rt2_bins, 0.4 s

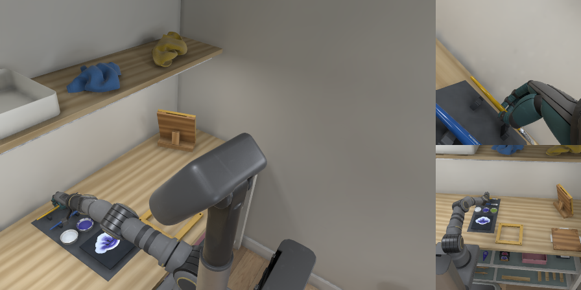R 760 -38 40, 47 0 -88, 88 -1 47, 5, tips 13 30 104, 18 48 105, 3 48 105. Base. Camera -180 433 1049, 38 -72 -58, -84 -53 10

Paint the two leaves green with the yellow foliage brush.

0 128 128 139 128 128 128 255 128 128 128 128 128 128 128 128 128 128 128 128
